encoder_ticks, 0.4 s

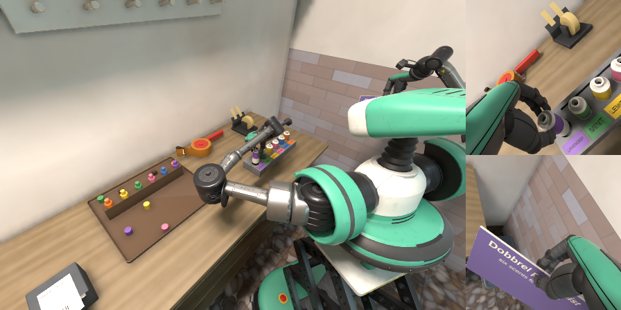R joints 130 87 -73 117 -95 106 -136, 395 -394 342, 0 0 -100, 94 -33 0, 0, tips 16 39 124, 24 53 126, 7 52 125, -10 43 56, -22 42 51. L joints 88 55 -73 124 52 -91 80, 505 164 118, 2 -4 -100, -96 -27 -1, 26, tips 15 -25 124, 24 -67 125, 6 -65 125, -10 -43 56, -22 -42 51. Torso joints 212. Base. Camera -177 538 717, 72 -27 -63, -34 -94 2
3525,3039,1215,3382,964,3257,499,0,16,39,124,24,53,126,7,52,125,-10,43,56,-22,42,51,3044,2679,1216,3456,2634,1011,2961,26,15,-25,124,24,-67,125,6,-65,125,-10,-43,56,-22,-42,51,212,0,0,2048

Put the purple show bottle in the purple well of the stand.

3525,3039,1215,3382,964,3258,499,0,19,58,116,22,43,122,5,42,120,-10,43,56,-21,42,51,3017,2678,1200,3455,2601,1032,2973,12,16,-39,121,23,-59,123,6,-60,123,-10,-43,56,-21,-42,51,212,0,0,2048
